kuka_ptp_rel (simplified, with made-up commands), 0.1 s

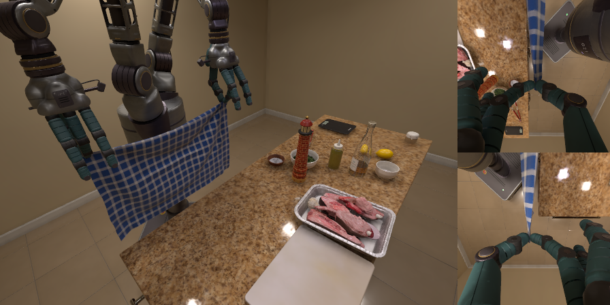R joints 106 -23 5 134 8 50 -60, -10 -577 1343, 0 0 -100, 71 -70 0, 0, tips 0 -26 230, 37 124 232, 0 2 232, -37 124 232. L joints -40 25 7 117 -21 55 17, 411 -141 1345, 0 1 -100, -71 70 0, 0, tips 0 18 232, 37 -124 232, 0 -9 235, -37 -124 232. Torso joints 324. Camera 466 -1155 1679, -4 84 -53, 100 1 -6

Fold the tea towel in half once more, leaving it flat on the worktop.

; hold
